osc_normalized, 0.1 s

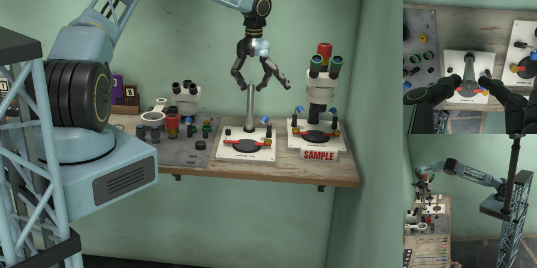R 870 232 191, 0 0 -100, 61 -79 0, 30, tips 0 -28 175, 30 122 160, 0 26 178, -30 124 157. Base. Camera -305 -753 717, 62 66 -43, 73 -69 -1

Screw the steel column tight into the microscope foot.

[0.002, 0.003, 0.000, 0.000, 0.000, -0.009, 0.59, 0.000, 0.000, 0.000, 0.000, -0.008, 0.008, 0.000, 0.000, 0.000, 0.000, 0.000, 0.000, 0.000, 0.000, 0.000]
